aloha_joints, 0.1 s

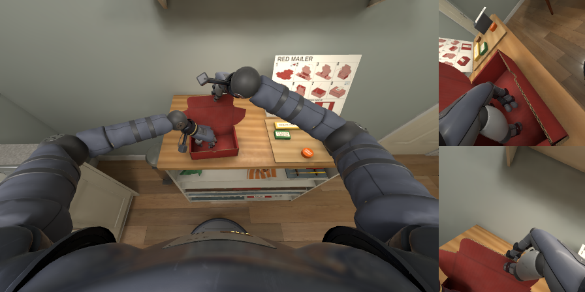R joints 64 24 -64 108 29 -76 69, 586 13 1127, 23 28 -93, 96 10 26, 0, tips 15 37 125, 24 51 126, 6 52 124, -10 40 65, -21 39 59. L joints 61 36 -85 94 74 -47 -33, 507 66 901, 17 10 -98, -9 99 9, 26, tips 15 -26 125, 24 -67 125, 6 -68 125, -10 -40 66, -22 -39 60. Torso joints 798. Base. Head 0 57. Camera 115 -1 1497, 55 0 -84, 0 -100 0
[1.067, 0.632, -1.486, 1.648, 1.293, -0.825, -0.579, 0.27, 0.015, -0.026, 0.125, 0.024, -0.067, 0.125, 0.006, -0.068, 0.125, -0.010, -0.040, 0.066, -0.022, -0.039, 0.060, 1.123, 0.417, -1.109, 1.877, 0.499, -1.333, 1.210, 0.00, 0.015, 0.037, 0.125, 0.024, 0.051, 0.126, 0.006, 0.052, 0.124, -0.010, 0.040, 0.065, -0.021, 0.039, 0.059, 0.798, 0.000, 0.000, 0.000, -0.002, 0.998]

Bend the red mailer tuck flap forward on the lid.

[1.057, 0.620, -1.504, 1.615, 1.275, -0.828, -0.586, 0.31, 0.015, -0.026, 0.125, 0.026, -0.075, 0.127, 0.006, -0.067, 0.126, -0.010, -0.040, 0.066, -0.021, -0.039, 0.060, 1.091, 0.431, -1.127, 1.905, 0.390, -1.285, 1.235, 0.00, 0.019, 0.071, 0.109, 0.020, 0.039, 0.119, 0.005, 0.043, 0.119, -0.010, 0.040, 0.063, -0.020, 0.039, 0.056, 0.797, 0.000, 0.000, 0.000, -0.002, 0.997]
